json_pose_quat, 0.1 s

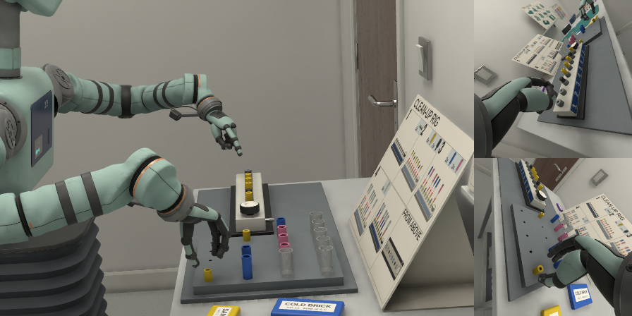R 461 -401 73, 5 5 -100, 76 64 7, 34, tips 13 16 104, 20 63 106, 5 63 105. L 498 182 95, 17 -20 -97, -62 74 -26, 0, tips 28 -65 80, 24 -93 102, 5 -34 53. Base. Camera 549 -1659 576, -2 97 -26, 100 0 -7
{"right": {"position": [0.461, -0.401, 0.073], "rotation": [0.014, 0.423, 0.905, 0.033], "gripper": 0.034, "thumb": [0.013, 0.016, 0.104], "index": [0.020, 0.063, 0.106], "middle": [0.005, 0.063, 0.105]}, "left": {"position": [0.498, 0.182, 0.095], "rotation": [0.044, -0.339, 0.931, -0.124], "gripper": 0.000, "thumb": [0.028, -0.065, 0.080], "index": [0.024, -0.093, 0.102], "middle": [0.005, -0.034, 0.053]}, "base": [0.000, 0.000, 0.000]}

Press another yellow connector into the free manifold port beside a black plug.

{"right": {"position": [0.462, -0.400, 0.073], "index": [0.020, 0.063, 0.105]}, "left": {"rotation": [0.044, -0.339, 0.931, -0.125], "thumb": [0.028, -0.066, 0.079], "index": [0.024, -0.092, 0.101]}}
